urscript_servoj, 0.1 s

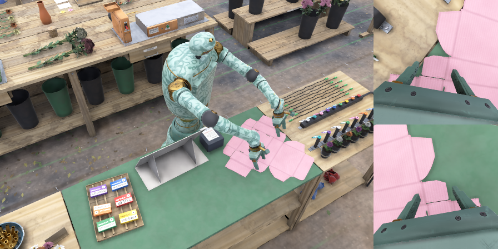R joints 109 29 -133 75 -99 45 -139, 651 -244 53, 37 2 -93, -6 -100 -5, 80. L joints 76 8 -68 54 75 -84 62, 677 69 48, 36 -9 -93, -10 -99 6, 80. Torso joints 292. Base. Camera 859 -1457 1632, -35 59 -73, 87 50 -1
servoj([1.8992, 0.4987, -2.3264, 1.3072, -1.7287, 0.7919, -2.4181]) # right
rq_move(70) # right
servoj([1.3209, 0.1394, -1.1875, 0.9358, 1.3032, -1.4625, 1.0783]) # left
rq_move(69) # left
set_torso([0.292])
set_base([0.000, 0.000, 0.0000])

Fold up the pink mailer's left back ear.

servoj([1.8180, 0.5072, -2.2603, 1.2742, -1.8074, 0.8022, -2.4069]) # right
servoj([1.2950, 0.1260, -1.1985, 0.8936, 1.2700, -1.4017, 1.0434]) # left
set_base([0.000, 0.000, -0.0001])
